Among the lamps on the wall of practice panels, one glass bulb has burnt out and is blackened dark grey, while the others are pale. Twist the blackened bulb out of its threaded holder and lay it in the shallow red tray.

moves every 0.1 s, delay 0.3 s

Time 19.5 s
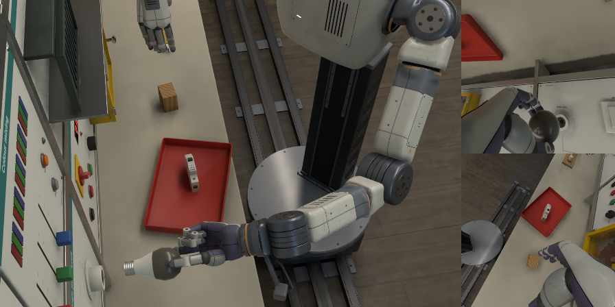C554 R464740525511588545505545411096t515488623i521606624m504606625r487607622l472604602e473638587 L474741369408476468537417458049t516490625i524425625m506426625r489457556l478458551e585759425

L504511542459512483500
L502512542459514483500
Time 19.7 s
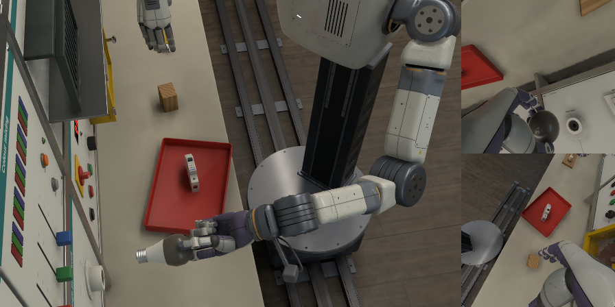C554 R464740525511588545505545411096t515488623i521606624m504606625r487607622l472604602e473638587 L479743377405480478524405481049t516490624i524425625m506426625r489457556l478458551e592762425

L499513541460516484500
L497514540461517484500
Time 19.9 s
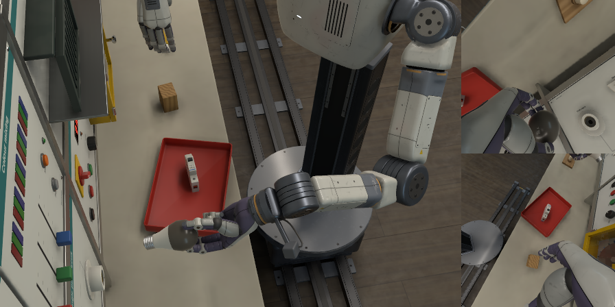C554 R464740525511588545505545411096t515488623i521606624m504606625r487607622l472604602e473638587 L480746386402487489513401506049t516490624i524425625m506426625r489457556l478458551e594765428

L495514540462519484500e506491489
L494514540462520485500e503489488
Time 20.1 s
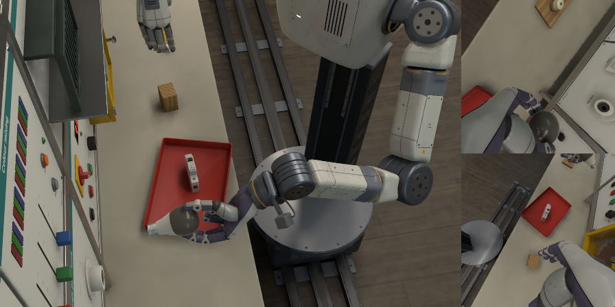C554 R463740525511588545505545411096t515488623i521606624m504606625r487607622l472604602e473638587 L481748395400497500503406534049t515490624i524425625m506426625r489457556l478458551e597766428

L492515540463522485500t499480497e500488488
L491517538464523486500e495488489
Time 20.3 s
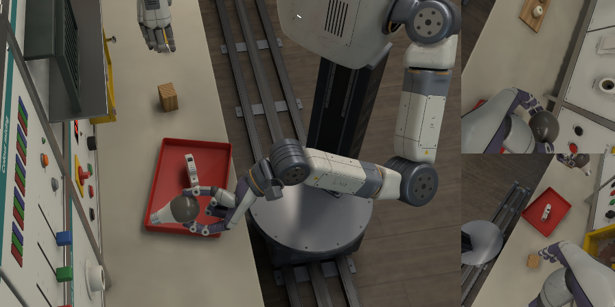C554 R464740525511588545505545411096t515488623i521606624m504606625r487607622l472604602e473638587 L480752403401509511498418557049t515490624i524425625m506426625r489457556l478458551e599765427

L490519536464526486500
L490520533466526487500
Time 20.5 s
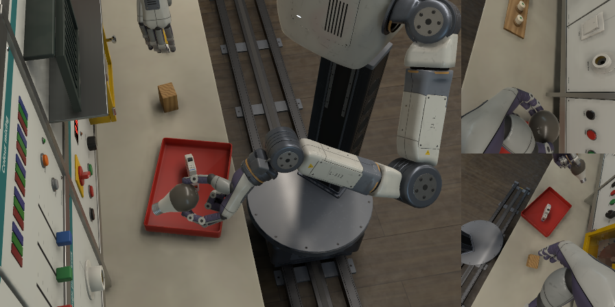C554 R463740525511588545505545411096t515488623i521606624m504606625r487607622l472604602e473638587 L479755411405524520500436577049t515490624i524425625m506426625r489457556l478458551e599763425

L490521527470525488500
L491520521475522490500t502479498
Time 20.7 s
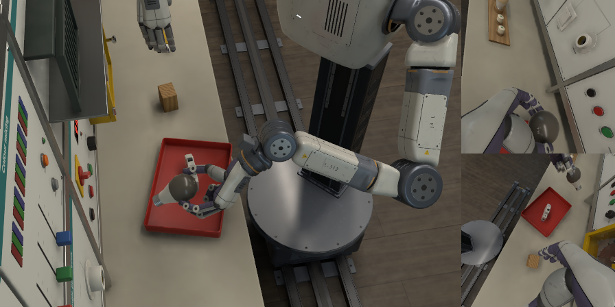C554 R464740525511588545505545411096t515488623i521606624m504606625r487607622l472604602e473638587 L478759419412539526507456590049t514490624i524425625m506426625r489457556l478458551e598760423

L494517512482517493500
L497512505489511495500
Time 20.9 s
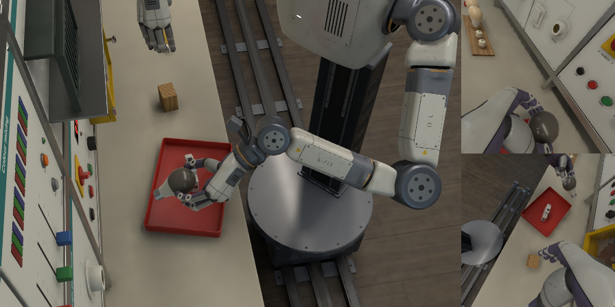C554 R464740525511588545505545411096t515488623i521606624m504606625r487607622l472604602e473638587 L476763426421553530521477595049t513490624i524426625m506426625r489457556l478458551e597758420

L499506501e499493495
L499502500498502499500
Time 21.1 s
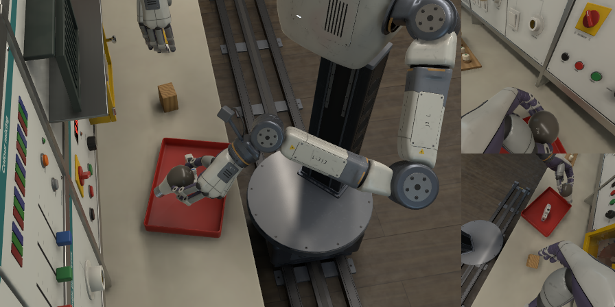C554 R463740525511588545505545411096t515488623i521606624m504606625r487607622l472604602e473638587 L474768431430565531534492594049t513490624i524426625m506426625r489457556l478458551e595756419

hold
L500500500
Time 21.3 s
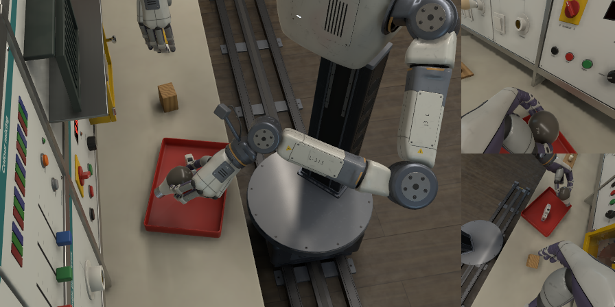C554 R463740525511588545505545411096t515488623i521606624m504606625r487607622l472604602e473638587 L474771432435570531542499591049t514490624i524426625m506426625r489457556l478458551e595754418

hold
hold
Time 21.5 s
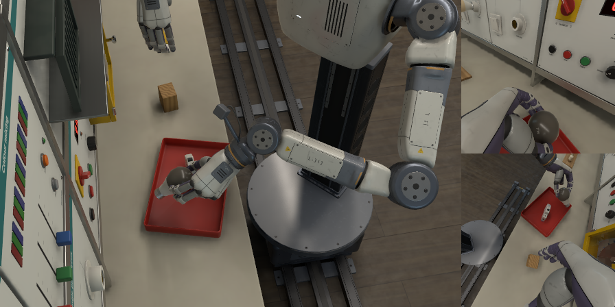C554 R463740525511588545505545411096t515488623i521606624m504606625r487607622l472604602e473638587 L474772432437571531544500590049t514490624i524426625m506426625r489457556l478458551e594753417

L499504500
L499511500t503479498
L499521501
L501527500
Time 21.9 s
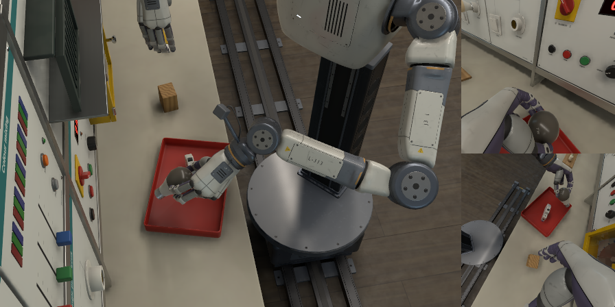C554 R464740525511588545505545411096t515488623i521606624m504606625r487607622l472604602e473638587 L474772432437571531544500590049t514490624i524426625m506426625r489457556l478458551e594753417

L504528499
L507525497
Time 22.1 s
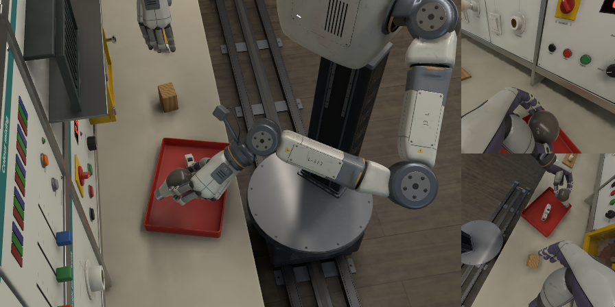C554 R464740525511588545505545411096t515488623i521606624m504606625r487607622l472604602e473638587 L474773432437571531544500590049t514490624i524425625m506426625r489457556l478458551e594754418

L509522497e512505502
L509519497
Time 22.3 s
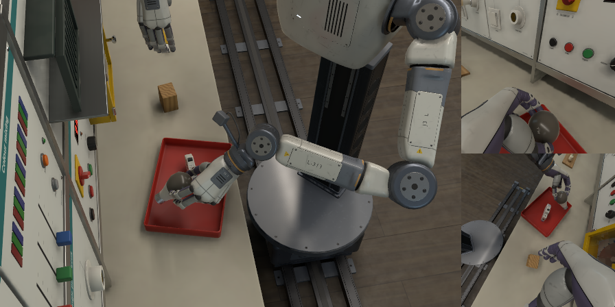C554 R463740525511588545505545411096t515488623i521606624m504606625r487607622l472604602e473638587 L473778432437571531544500590049t515491624i524425625m506426625r489457556l478458551e595756419

L509517497
L508516497
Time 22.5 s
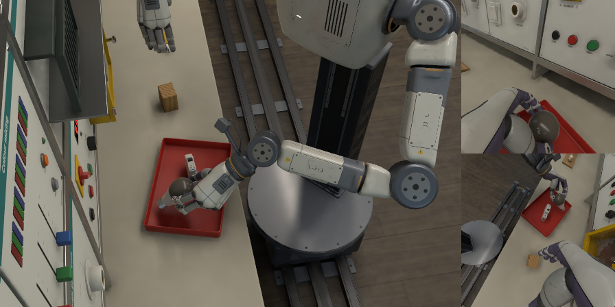C554 R463740525511588545505545411096t515488623i521606624m504606625r487607622l472604602e473638587 L475783432437571531544500590049t515491624i524425625m506426625r489457556l478458551e597758421

L506514498
L504510499
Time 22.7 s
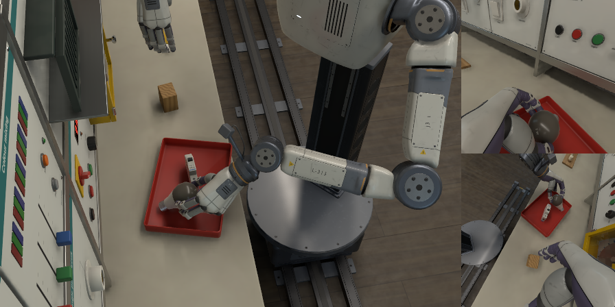C554 R464740525511588545505545411096t515488623i521606624m504606625r487607622l472604602e473638587 L477787431436571531544500590049t515491624i524425625m506426625r489457556l478458551e599759421

L503507499
hold
